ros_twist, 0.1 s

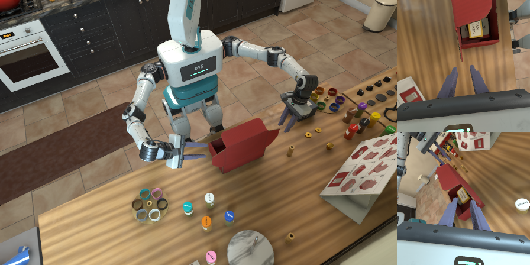R 593 -192 259, -2 81 -58, 61 -45 -65, 36. L 614 220 201, -1 -20 -98, -100 0 1, 36. Base. Camera 1149 -398 1166, -57 20 -80, 42 90 -7

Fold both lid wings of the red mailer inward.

right_twist: {linear: {x: 0.033, y: -0.036, z: -0.078}, angular: {x: -0.81, y: -0.65, z: 0.90}}
right_gripper: {position: 0.036}
left_twist: {linear: {x: 0.000, y: 0.000, z: 0.000}, angular: {x: 0.00, y: 0.00, z: 0.00}}
left_gripper: {position: 0.036}
cmd_vel: {linear: {x: 0.000, y: 0.000}, angular: {z: 0.00}}
